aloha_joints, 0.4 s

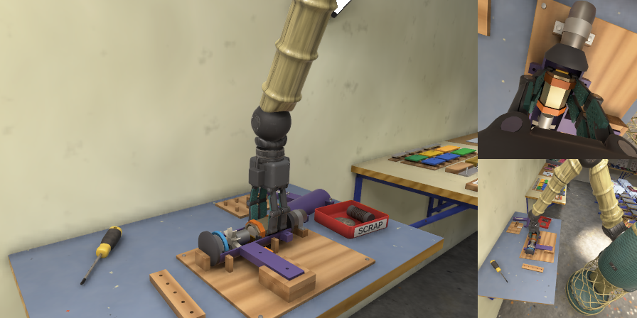R joints 145 14 -26 116 10 -27 80, 590 -517 60, 1 0 -100, -88 47 -1, 53. Torso joints 591. Base. Camera 344 240 411, 38 -89 -25, -92 -39 1
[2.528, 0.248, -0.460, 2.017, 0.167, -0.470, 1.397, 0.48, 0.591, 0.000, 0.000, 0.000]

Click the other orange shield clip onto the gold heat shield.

[2.526, 0.242, -0.461, 2.019, 0.167, -0.464, 1.399, 0.57, 0.591, 0.000, 0.000, 0.000]
